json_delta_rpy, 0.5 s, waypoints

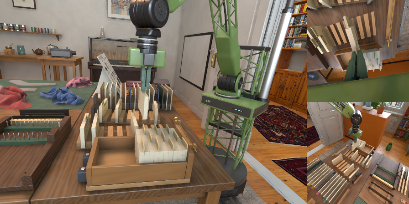R 888 73 199, 0 0 -100, -87 49 0, 2. Base. Camera 1241 492 346, -65 -69 -31, -74 67 7

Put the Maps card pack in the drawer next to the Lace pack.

{"arm": {"position": {"x": 104.0, "y": 90.2, "z": -11.7}, "rotation": {"roll": -0.1, "pitch": 0.1, "yaw": -2.6}, "grip": 0.00}, "base": {"forward": -0.1, "left": 0.0, "turn_left": 0.0}}
